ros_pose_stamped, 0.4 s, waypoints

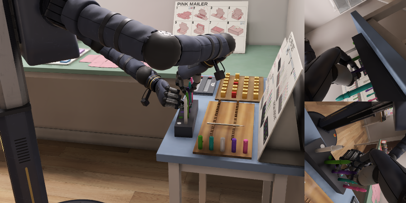R 443 -265 130, 24 43 -87, -87 49 0, 4, tips 15 37 125, 24 56 126, 6 55 126, -10 40 66, -22 39 59. L 442 -258 67, 71 -66 -26, 68 73 0, 0, tips 16 -37 124, 16 -56 125, 7 -45 63, -10 -43 56, -22 -42 51. Base. Camera -205 -1308 615, 40 83 -39, 89 -45 -5
right_pose: {position: {x: 0.4433, y: -0.2652, z: 0.1298}, orientation: {x: -0.488, y: 0.834, z: 0.130, w: 0.223}}
right_gripper: {position: 0.0038}
right_thumb: {thumb_x: 0.0150, thumb_y: 0.0367, thumb_z: 0.1255}
right_index: {index_x: 0.0244, index_y: 0.0559, index_z: 0.1261}
right_middle: {middle_x: 0.0062, middle_y: 0.0551, middle_z: 0.1260}
right_ring: {ring_x: -0.0098, ring_y: 0.0405, ring_z: 0.0663}
right_little: {little_x: -0.0216, little_y: 0.0391, little_z: 0.0594}
left_pose: {position: {x: 0.4417, y: -0.2582, z: 0.0675}, orientation: {x: 0.289, y: 0.738, z: -0.225, w: 0.567}}
left_gripper: {position: 0.0000}
left_thumb: {thumb_x: 0.0155, thumb_y: -0.0374, thumb_z: 0.1238}
left_index: {index_x: 0.0161, index_y: -0.0558, index_z: 0.1249}
left_middle: {middle_x: 0.0067, middle_y: -0.0452, middle_z: 0.0630}
left_ring: {ring_x: -0.0097, ring_y: -0.0430, ring_z: 0.0559}
left_little: {little_x: -0.0217, little_y: -0.0422, little_z: 0.0508}
base: {forward: 0.0000, left: 0.0000, turn_left: 0.000}

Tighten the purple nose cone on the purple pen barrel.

right_pose: {position: {x: 0.4431, y: -0.2655, z: 0.1289}, orientation: {x: -0.477, y: 0.840, z: 0.126, w: 0.225}}
right_gripper: {position: 0.0000}
right_thumb: {thumb_x: 0.0171, thumb_y: 0.0596, thumb_z: 0.1157}
right_index: {index_x: 0.0217, index_y: 0.0454, index_z: 0.1216}
right_middle: {middle_x: 0.0052, middle_y: 0.0456, middle_z: 0.1209}
right_ring: {ring_x: -0.0098, ring_y: 0.0405, ring_z: 0.0633}
right_little: {little_x: -0.0206, little_y: 0.0391, little_z: 0.0574}
left_pose: {position: {x: 0.4416, y: -0.2585, z: 0.0674}, orientation: {x: 0.290, y: 0.738, z: -0.225, w: 0.566}}
left_thumb: {thumb_x: 0.0201, thumb_y: -0.0707, thumb_z: 0.1061}
left_index: {index_x: 0.0230, index_y: -0.0250, index_z: 0.1069}
left_middle: {middle_x: 0.0066, middle_y: -0.0452, middle_z: 0.0629}
left_ring: {ring_x: -0.0100, ring_y: -0.0424, ring_z: 0.0558}
left_little: {little_x: -0.0214, little_y: -0.0422, little_z: 0.0507}
